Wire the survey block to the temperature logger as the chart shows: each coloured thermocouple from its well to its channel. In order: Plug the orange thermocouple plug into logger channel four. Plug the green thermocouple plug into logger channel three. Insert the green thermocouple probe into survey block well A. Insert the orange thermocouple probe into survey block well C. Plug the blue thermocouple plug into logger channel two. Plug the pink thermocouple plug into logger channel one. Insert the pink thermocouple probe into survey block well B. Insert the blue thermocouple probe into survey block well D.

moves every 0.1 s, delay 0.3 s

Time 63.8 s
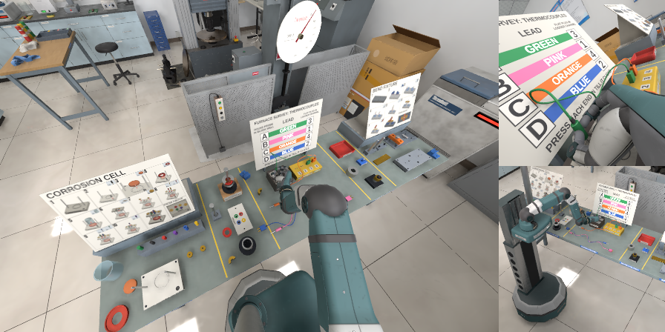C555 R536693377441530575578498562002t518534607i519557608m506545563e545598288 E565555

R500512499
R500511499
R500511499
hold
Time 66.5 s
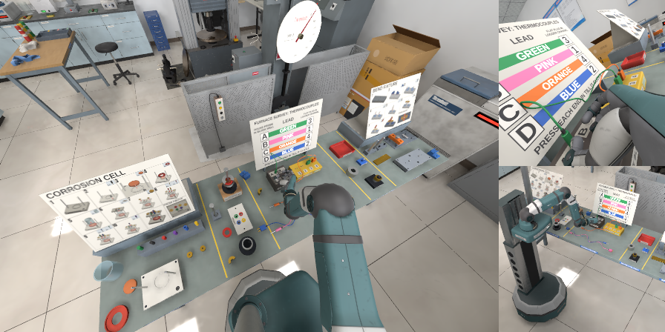C555 R543689369444531577581498559014t517527607i517567608m506544575e549590286 E565555

R511479485501502500500
R507485490500502500500
R504492495
hold
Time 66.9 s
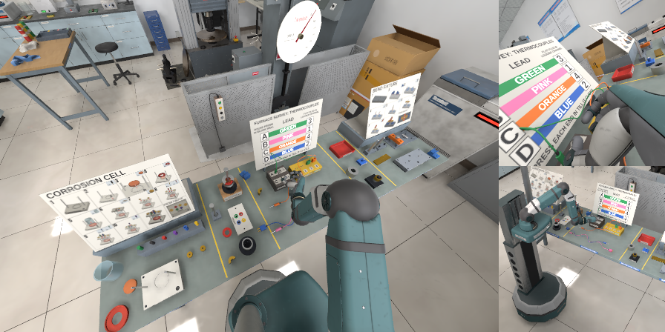C555 R549677360448531580583497556014t517527607i517567608m506544575e552578281 E565555

hold
hold
R498501498495500504500
R497503496489501507500
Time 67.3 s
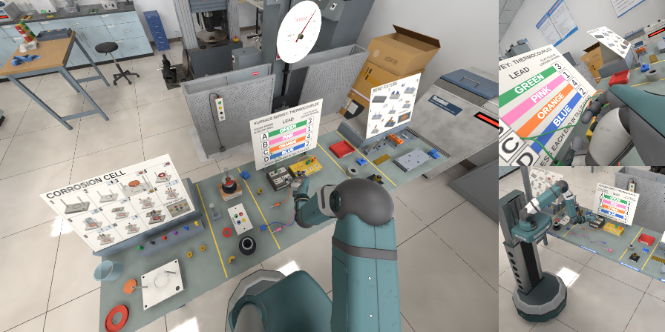C555 R551675358449531580584498555014t517527607i517567608m506544575e553576280 E565555

R497503493484502510500
R496505491480504512500
R495506491476505514500
R494506490473507514500
